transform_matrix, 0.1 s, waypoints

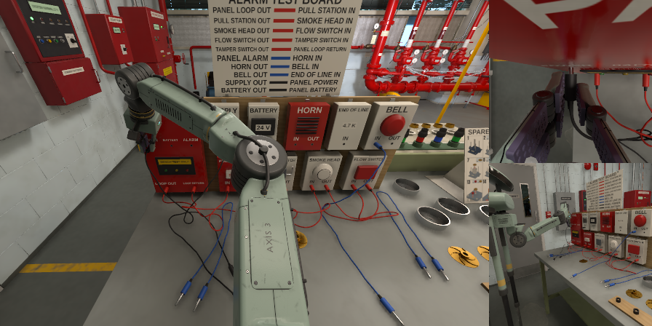R 748 478 261, 29 35 -89, 26 -93 -27, 13. Base. Camera 243 21 568, 82 20 -53, 24 -97 0
matrix: 0.922 0.262 0.286 0.748 0.156 -0.925 0.346 0.478 0.356 -0.274 -0.894 0.261; gripper: 0.013
base: 0.000 0.000 0.000

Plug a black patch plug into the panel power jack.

matrix: 0.900 0.259 0.350 0.755 0.128 -0.926 0.356 0.479 0.416 -0.276 -0.866 0.261; gripper: 0.000
